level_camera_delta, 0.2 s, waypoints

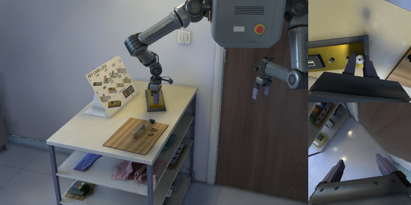R 634 933 2048, -6 99 10, 82 -1 57, 94. L 7 982 2072, 0 100 0, -22 0 -97, 25. Base. Camera 1040, 0 43 90, 100 1 0

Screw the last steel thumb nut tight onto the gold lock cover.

R500500500 L500502500500500500499 B500500500
